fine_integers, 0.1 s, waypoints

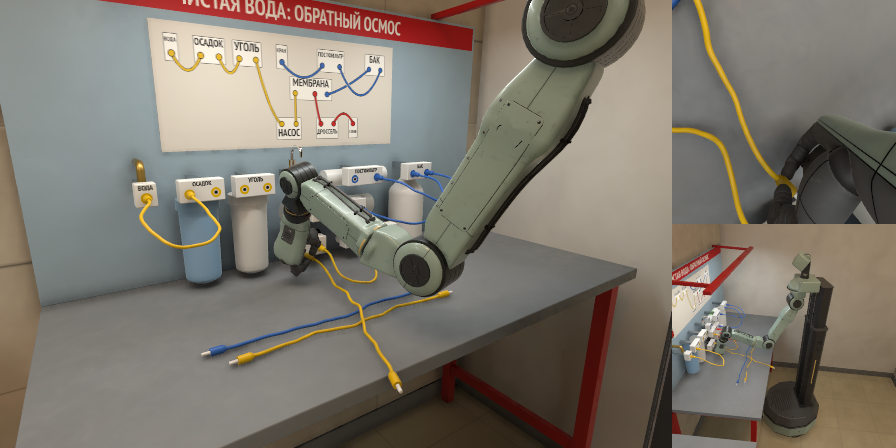R 671 -104 54, 33 -78 -54, 18 61 -77, 1, tips 23 41 128, 24 68 131, 8 54 76, -13 52 68. Base. Camera -41 609 396, 64 -73 -24, -76 -65 -1
67139,-10416,5362,232,24668,-12380,122,2289,4075,12828,2435,6802,13099,827,5411,7558,-1337,5212,6773,0,0,0

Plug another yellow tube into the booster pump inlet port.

68323,-10864,5325,258,24668,-12288,91,2475,5347,12204,2678,5483,12324,828,5435,7573,-1335,5142,6770,43,0,-11
